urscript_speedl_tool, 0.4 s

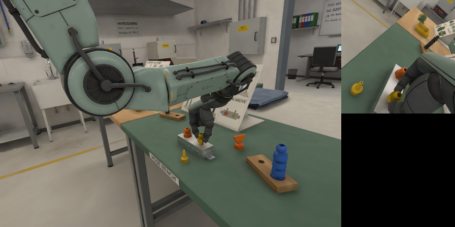R 85 293 585, -1 100 0, -51 0 86, 8, tips 20 39 148, 21 77 150, 8 54 76, -14 52 68. Camera 1200, -3 33 94, 100 8 0

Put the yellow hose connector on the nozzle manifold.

speedl(in_tool([0.000, 0.000, 0.016, 0.00, 0.00, 0.00]), a=5)
rq_move(255)
set_thumb([0.000, 0.000, 0.000])
set_index([0.000, 0.000, 0.000])
set_middle([0.000, 0.000, 0.000])
set_ring([0.000, 0.000, 0.000])
